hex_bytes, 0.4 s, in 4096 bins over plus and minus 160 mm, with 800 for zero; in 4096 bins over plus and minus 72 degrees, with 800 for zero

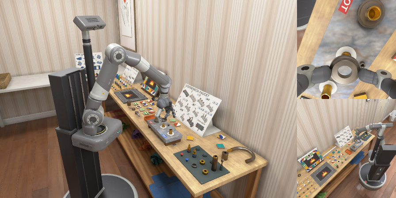R 100 698 1288, 0 100 -1, 64 0 77, 41, tips 0 -36 159, 30 95 176, 0 29 160, -30 95 176. Base. Camera 822, -1 39 92, 100 1 0

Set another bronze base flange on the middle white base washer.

8048138BD7FC81A7FAD3A800800800800800800800800800800800800800800800
